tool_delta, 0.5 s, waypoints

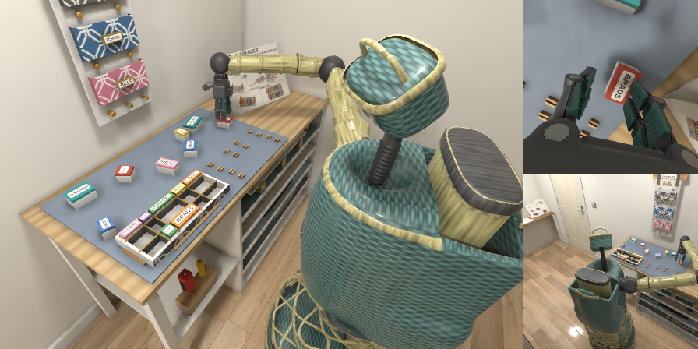R -163 675 1214, -1 100 -1, 21 1 98, 54. Base. Camera 768, 2 66 75, 100 -3 0

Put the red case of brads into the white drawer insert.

R500520506499500512500 B500500500
